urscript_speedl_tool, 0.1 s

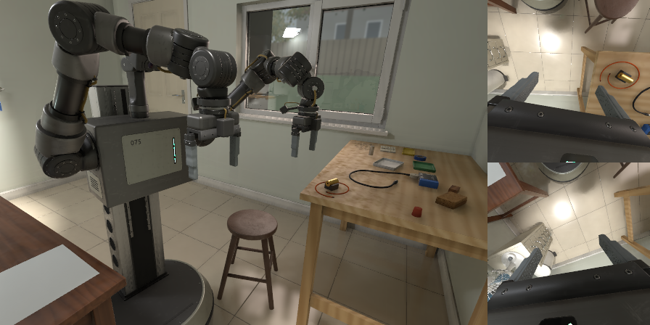R -60 196 543, 0 100 0, 68 0 74, 110. L 216 238 853, 0 100 0, 68 0 74, 110. Base. Camera 459, 1 32 95, 100 -3 0

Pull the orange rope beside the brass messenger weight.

speedl(in_tool([0.000, 0.000, 0.000, 0.00, 0.00, 0.00]), a=5) # right
rq_move(0) # right
speedl(in_tool([0.000, 0.000, 0.000, 0.00, 0.00, 0.00]), a=5) # left
rq_move(0) # left
set_base([0.013, 0.000, 0.04])
